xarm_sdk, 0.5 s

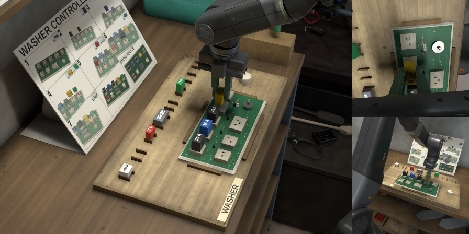R 574 65 93, 0 0 -100, -90 -43 0, 19. Base. Camera -119 851 918, 56 -51 -66, -67 -74 0
arm.set_servo_cartesian([573.9, 65.0, 92.9, -180.0, -0.1, -64.4])
arm.set_gripper_position(145)
base.move(0.0, 0.0, 0.0)

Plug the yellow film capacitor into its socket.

arm.set_servo_cartesian([573.5, 64.1, 76.0, -179.9, -0.1, -64.4])
arm.set_gripper_position(0)
base.move(0.0, -0.1, 0.0)
